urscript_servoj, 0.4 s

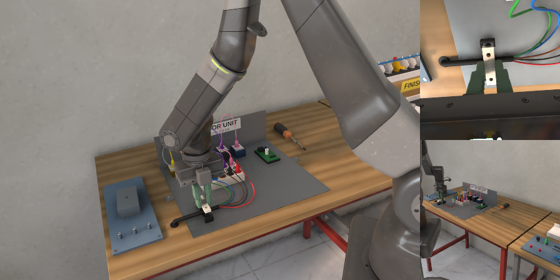R joints -1 44 96 0 39 43, 515 -59 825, 0 0 -100, -68 -74 0, 15. Torso joints 438. Base. Camera 168 496 1333, 43 -78 -46, -89 -44 -10
servoj([-0.0128, 0.7762, 1.6826, 0.0041, 0.6830, 0.7521])
rq_move(221)
set_torso([0.438])
set_base([0.000, 0.000, 0.0000])

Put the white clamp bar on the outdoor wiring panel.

servoj([-0.0163, 0.7926, 1.6864, -0.0069, 0.6584, 0.7637])
rq_move(255)
